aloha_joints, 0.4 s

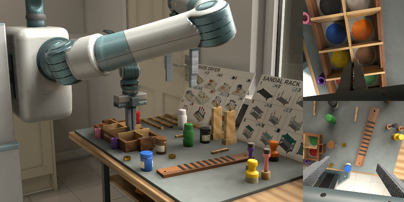R joints 112 53 -88 125 -67 98 -106, 458 -252 310, 0 0 -100, 0 -100 0, 128. L joints 92 23 -108 127 -99 75 15, 427 55 51, 0 0 -100, 100 0 0, 4. Torso joints 675. Base. Camera -323 -1366 541, 50 84 -22, 86 -52 -1
[1.607, 0.397, -1.891, 2.218, -1.734, 1.308, 0.266, 0.03, 1.962, 0.922, -1.535, 2.178, -1.176, 1.716, -1.852, 1.00, 0.675, 0.000, 0.000, 0.000]

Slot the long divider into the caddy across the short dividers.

[1.606, 0.395, -1.892, 2.216, -1.735, 1.308, 0.266, 0.34, 1.962, 0.922, -1.535, 2.178, -1.176, 1.716, -1.852, 1.00, 0.674, 0.000, 0.000, 0.000]
